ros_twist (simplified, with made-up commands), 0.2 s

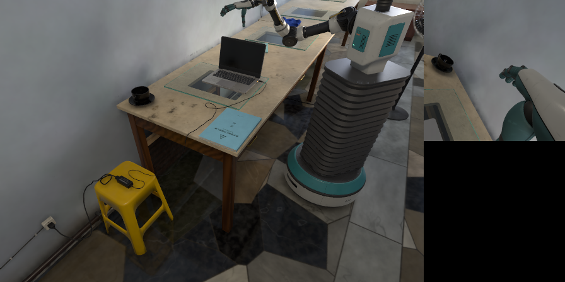R 599 -479 1149, 45 -10 -89, 88 -10 46, 96, tips 15 -28 114, 21 121 114, 4 122 115, -13 123 112, -29 118 91. Base. Camera 1210 1016 1579, -23 -73 -65, -95 31 -2

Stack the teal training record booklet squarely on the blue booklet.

twist: {linear: {x: -0.003, y: 0.003, z: 0.002}, angular: {x: 0.00, y: 0.00, z: 0.00}}
gripper: {position: 0.096}
thumb: {thumb_x: 0.000, thumb_y: 0.000, thumb_z: 0.000}
index: {index_x: 0.000, index_y: 0.000, index_z: 0.000}
middle: {middle_x: 0.000, middle_y: 0.000, middle_z: 0.000}
ring: {ring_x: 0.000, ring_y: 0.000, ring_z: 0.000}
little: {little_x: 0.000, little_y: 0.000, little_z: 0.000}
cmd_vel: {linear: {x: -0.105, y: -0.123}, angular: {z: 0.00}}
